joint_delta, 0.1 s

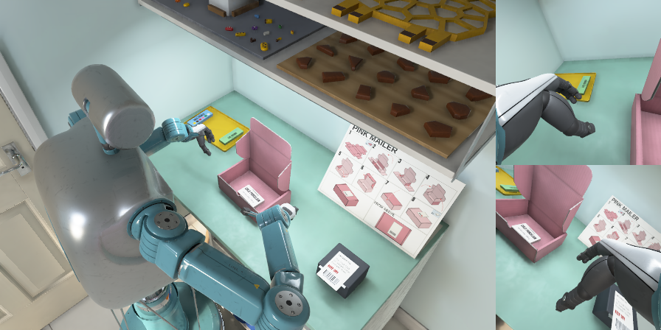R joints 74 72 -90 132 45 -49 62, 409 -219 954, -5 17 -98, 97 26 0, 93, tips 15 -8 124, 21 97 127, 4 101 125. L joints 6 24 -16 133 -7 -94 80, 437 249 931, 32 -26 -91, -64 -76 0, 58, tips 15 -10 125, 21 -83 125, 4 -84 125. Torso joints 348. Base. Camera -48 -737 1962, 38 57 -73, 81 -58 -3

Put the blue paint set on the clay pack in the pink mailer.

R500499500500500499500501t500499500i500504498m500500500 L511503559456498498529501t500500500i500500500m500500500 B500500500
